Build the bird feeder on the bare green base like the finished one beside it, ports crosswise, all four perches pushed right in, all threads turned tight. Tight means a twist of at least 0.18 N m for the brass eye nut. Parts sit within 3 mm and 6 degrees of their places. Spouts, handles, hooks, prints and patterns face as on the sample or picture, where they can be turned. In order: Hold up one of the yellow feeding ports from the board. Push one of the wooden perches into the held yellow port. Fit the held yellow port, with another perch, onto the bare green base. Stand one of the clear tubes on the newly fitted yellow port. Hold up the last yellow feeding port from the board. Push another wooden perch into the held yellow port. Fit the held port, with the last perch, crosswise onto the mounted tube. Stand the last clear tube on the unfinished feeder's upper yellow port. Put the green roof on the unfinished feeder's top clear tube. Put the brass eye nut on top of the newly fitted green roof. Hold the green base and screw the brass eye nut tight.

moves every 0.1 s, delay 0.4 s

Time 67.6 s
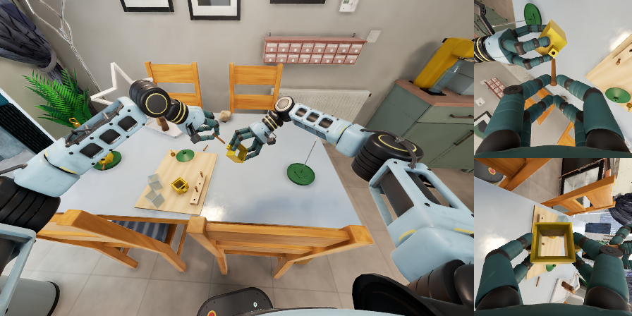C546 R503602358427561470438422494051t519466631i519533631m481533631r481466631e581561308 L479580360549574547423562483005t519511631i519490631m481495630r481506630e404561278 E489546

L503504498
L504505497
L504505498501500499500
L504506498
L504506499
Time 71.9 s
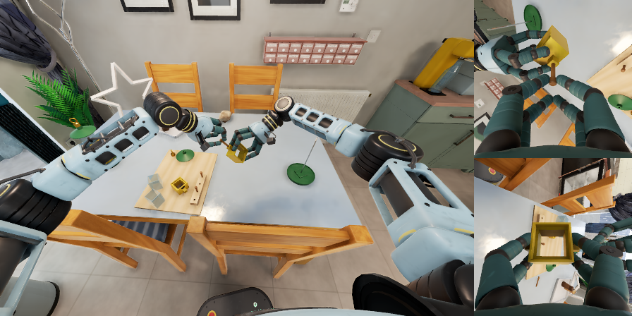C546 R502602358427561470438422494051t519465631i519532630m481532630r481465631e581561308 L484586360550573547424563483010t518513631i519487632m481492631r481508630e407565279 E489546

hold
hold
L497496498
L494492498
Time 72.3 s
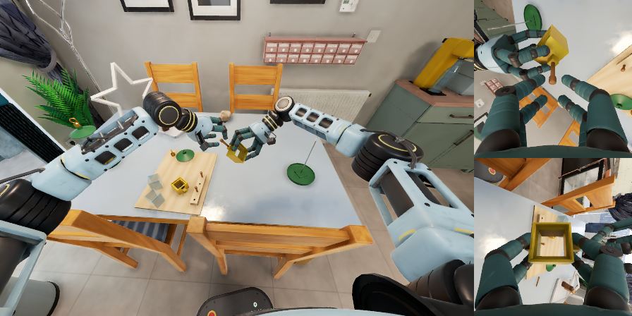C546 R503602358427561470438422494051t519465631i519532630m481532630r481465631e581561308 L484586360550573547424563483024t518520631i519480631m481482631r481518630e407565279 E489546

L491488497
L490488497
L493491498
hold
L498497499
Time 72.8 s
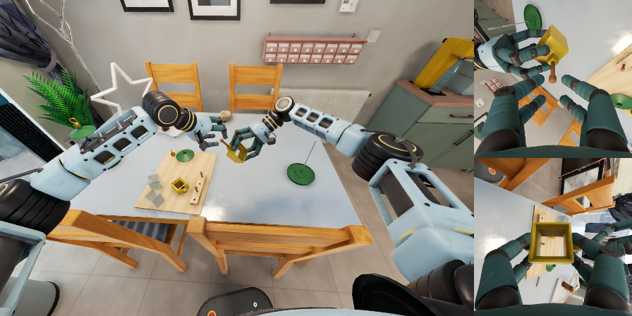C546 R503602358427561470438422494051t519465631i519532630m481532630r481465631e581561308 L483585359550573547424563483024t518520631i519480631m481481631r481519630e406564278 E489546

Ri500470490m500470490r500535489
hold
hold
R500498498498502499500 L495495498499497499500
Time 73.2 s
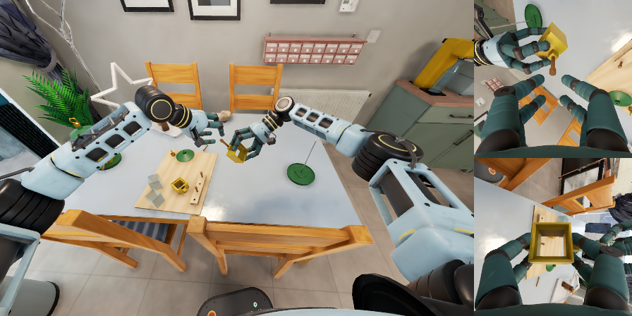C546 R503602358427561470438422494051t519465631i519532630m481532630r481465631e581561308 L481582359550573547424563483024t518520631i519480631m481481631r481519630e405563278 E489546

R500497498494505497500 L491492498498494498500e495494498
R501495498489509495500 L487490498496487495500
R501492498484513493500 L486492497493481493500
R501490498479516492500 L486496498491475491500
R501489498476519490500 L486499498490471490500
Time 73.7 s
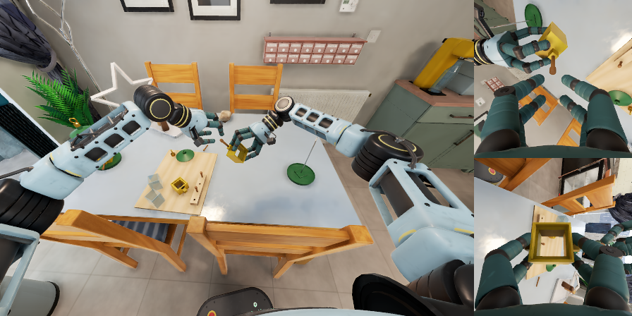C546 R503602358427561470437422495051t519465631i519532630m481532630r481465631e581561308 L480581359549573547424563482024t518520631i519480631m481481631r481519630e404562278 E489546

R501488498474520490500e497490502 L488503499489469489500
R501487499474521489500 L489505499489467488500
R501489499474521489500 L490507499489467488500
R501489499474521489500 L491508499489467488500
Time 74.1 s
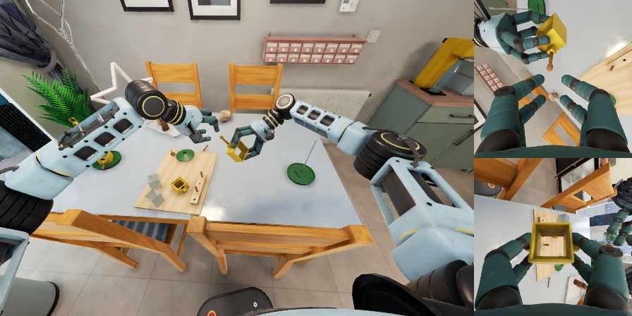C546 R503599358427561470432429519051t519465631i519532630m481532630r481465631e581559308 L476579359544573552436566461024t518520631i519480631m481481631r481519630e402561276 E489546

R500491498473521490500 L492509499489467488500
R500492498473521490500 L492510500488467488500
R501494498473521490500 L492512500488467488500e508501505
R501495498473521489500e496499502 L493512500488467488500
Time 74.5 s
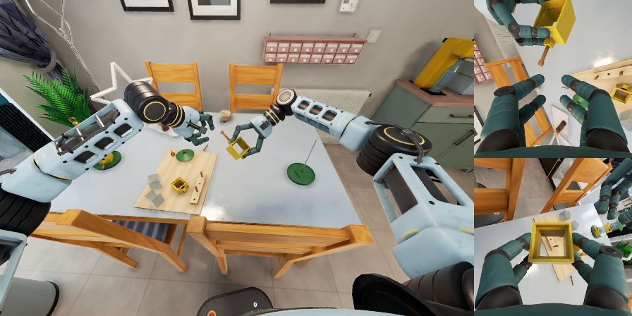C546 R503595358427561469433448554051t519465631i519532630m481532630r481465631e581556308 L472581359534575557464566434024t518520631i519480631m481481631r481519630e402562276 E489546

R501496498473521489500e496502502 L492513500489467489500
R501497498473521489500e496505502 L492514500489467489500
R501498498474521489500 L493515500489467489500
R501500498474521489500 L493516501489467488500
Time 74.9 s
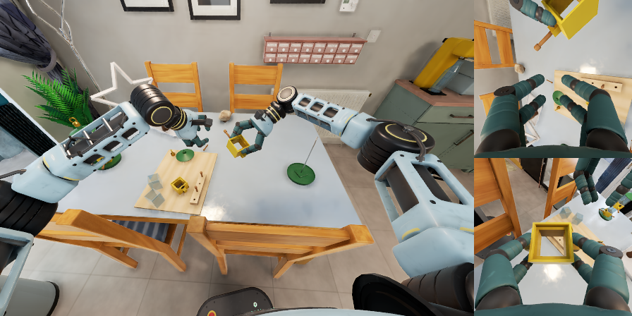C546 R503593358427560468445476580051t519465631i519532630m481532630r481465631e581555308 L469584360523579557500558419024t518520631i519480631m481481631r481519630e404563277 E489546

R500502498473521489500 L493517501489467488500
R500503498473521490500 L492518501489467488500
R500505498473521490500e497507501 L493520501489467489500
R501506498474521489500 L492521501488467489500
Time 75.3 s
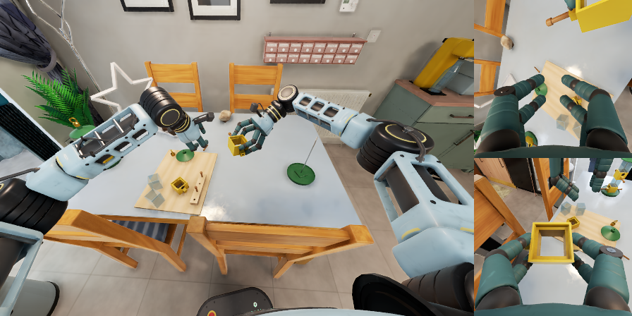C546 R504593358427559467465509593051t519465631i519532630m481532630r481465631e581555308 L466589360513584553538545419024t518520631i519480631m481481631r481519630e407564279 E489546

R501508499474521489500 L493523501488468489500
R501509499473521489500 L492526502489468488500
R500511498473521489500e497509500 L491530502489468489500e513508503
R500512498473521489500 L490535503490469489500
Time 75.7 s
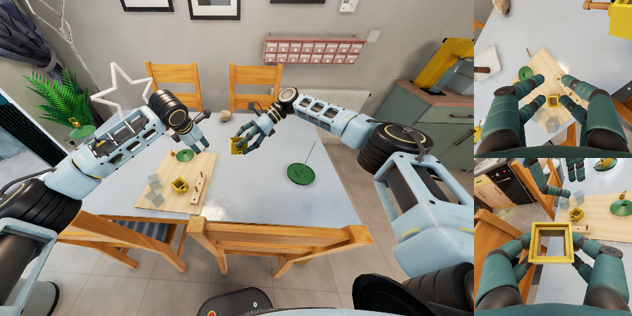C546 R504594358426558467494544590051t519465631i519532630m481532630r481465631e581557308 L464597361505590544574526438024t518520631i519480631m481481631r481519630e412567281 E489546

R500513498474521489500 L488545504491473491500
R501514498474521489500 L488554505493478492500
R501515498474521489500 L487562505495486495500
R501516498474521489500 L488565505
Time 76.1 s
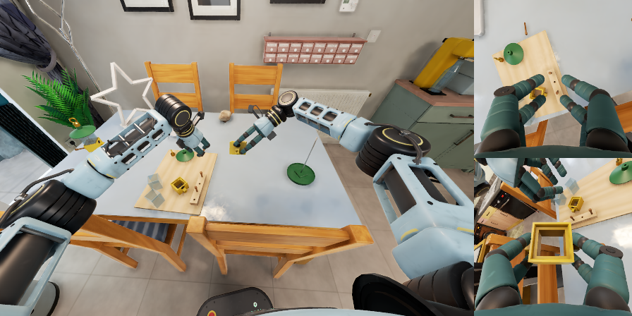C546 R504597358425557467517565574051t519465631i519532630m481532630r481465631e581559308 L461605362504594534592510462024t518520631i519480631m481481631r481519630e416570282 E489546

R501516498475520490500 L491562504
R501516498478518491500 L493557504
R502514498482514493500i500471491 L495546503
R502511498487510495500 L497534502
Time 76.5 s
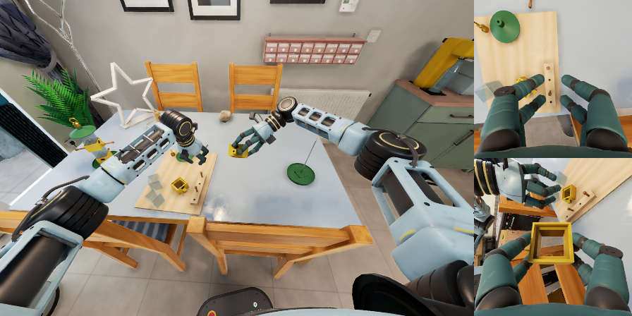C546 R505602358424557468541579545051t519465631i519532630m481532630r481465631e581560308 L458623364504596527599500484024t518520631i519480631m481481631r481519630e419577281 E489546

R501506498493506497500 L499520501
R500503498
R499500498499501499500 L499503499
L499500498501500500500
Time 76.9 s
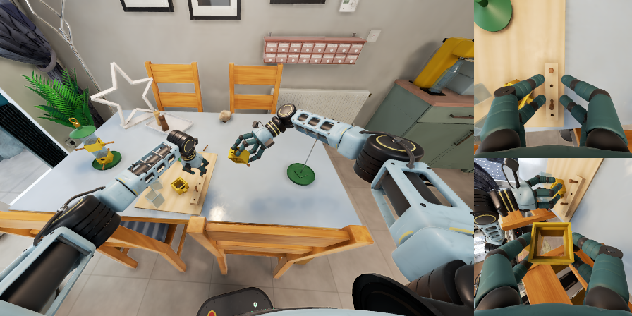C546 R505608358424557468555582516051t519465631i519532630m481532630r481465631e581562307 L455641365504596526599500486024t518520631i519480631m481481631r481519630e424582280 E489546

hold
hold
hold
L500505501
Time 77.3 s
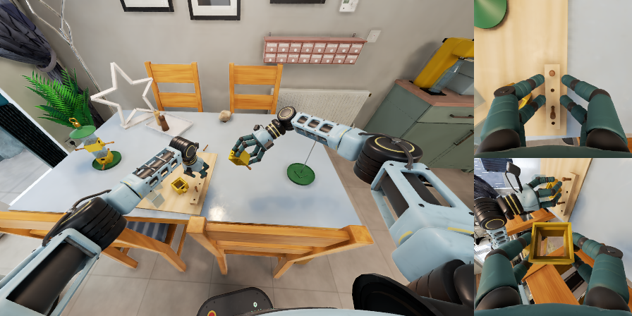C546 R505609358424557469557582510051t519465631i519532630m481532630r481465631e581562307 L455645366504596527599500485024t518520631i519480631m481481631r481519630e425583280 E489546

L500511503
L500516503
L500518502
L499516501
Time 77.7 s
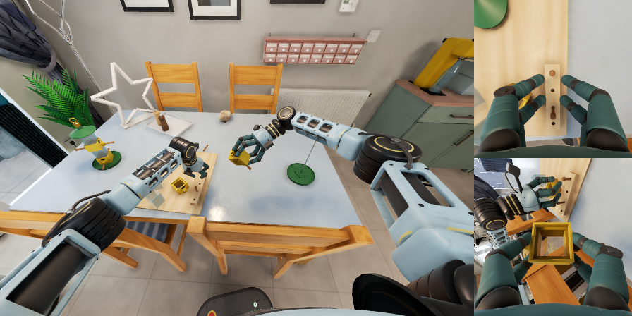C546 R505609358424557469557582510051t519465631i519532630m481532630r481465631e581562307 L455645366504596527599500485024t518520631i519480631m481481631r481519630e425583280 E489546

L500514500
hold
L500504499
hold
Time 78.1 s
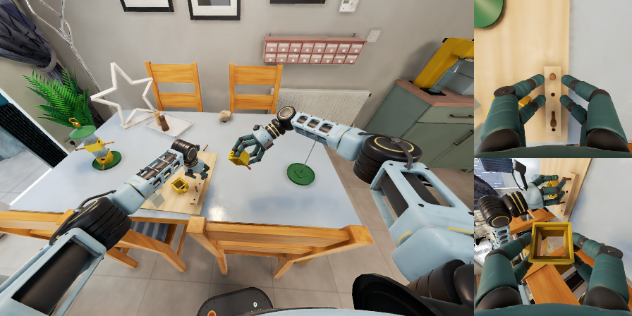C546 R505609358424557469557582510051t519465631i519532630m481532630r481465631e581562307 L455650367504596527599500485024t518520631i519480631m481481631r481519630e429584280 E489546

Lt500496500i500505500m500504500r500497500
hold
Lt500496500i500505500r500497500
Lt500496500i500505500m500504500r500497500
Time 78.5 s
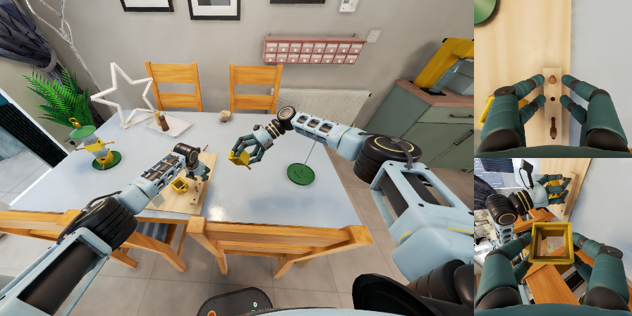C546 R505609358424557469557582510051t519465631i519532630m481532630r481465631e581562307 L455653368504596527599500485024t518520631i519480631m481481631r481519630e431584281 E489546

Lt500496500i500505500r500497500
Lt500496500i500505500m500504500r500497500
Lt500496500i500505500m500504500r500497500
Lt500501501i500499500r500497501
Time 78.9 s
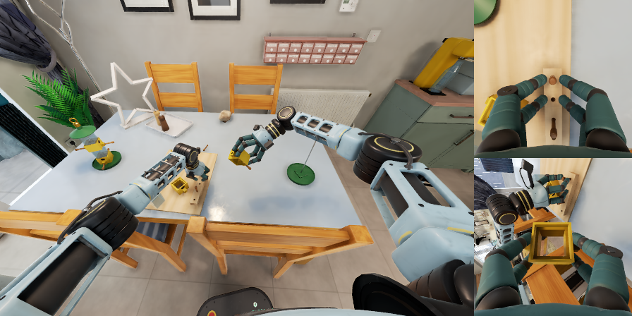C546 R505609358424557469557582510051t519465631i519532630m481532630r481465631e581562307 L455653368504596527599500485015t518516631i519484631m481484630r481516630e431584281 E489546

Lt500501500m500504501r500497501
Lm500504501r500496501
Li500500499m500504500r500495500
Li500501500m500505500r500494500
